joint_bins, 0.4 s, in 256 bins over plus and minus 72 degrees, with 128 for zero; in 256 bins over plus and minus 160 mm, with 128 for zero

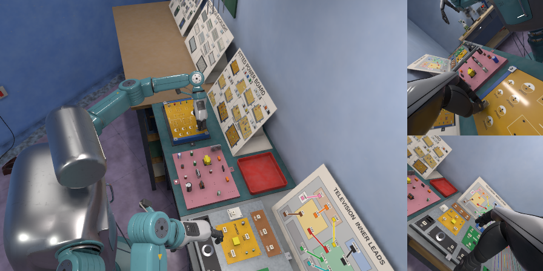R joints 137 65 -73 130 98 -102 65, 403 -253 1120, 0 0 -100, 100 0 0, 96, tips 15 -12 123, 21 106 124, 4 106 125. L joints 93 50 -70 60 117 -90 -79, 580 325 905, 1 -5 -100, 0 100 -5, 0, tips 15 -39 124, 17 -51 126, 6 -43 74. Torso joints 196. Base. Camera 317 -536 1916, 20 61 -76, 96 -28 3

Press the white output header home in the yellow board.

128 128 128 128 128 128 128 255 128 128 128 128 128 128 128 128 128 127 128 128 127 128 128 127 0 129 124 126 129 131 126 128 128 126 128 128 128 128
